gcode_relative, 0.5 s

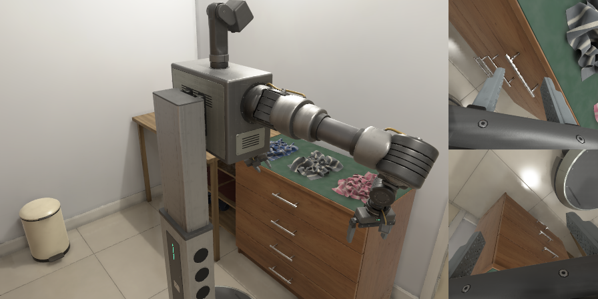R 310 -470 918, 10 18 -98, -88 47 0, 110. L 449 211 847, 60 2 -80, 62 -63 46, 50. Base. Camera -605 -984 1670, 51 75 -41, 82 -57 -2

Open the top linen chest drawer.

T2 G91 G1 X6.5 Y-18.9 Z-31.5 A-13.1 B-2.4 C11.6 S39.9
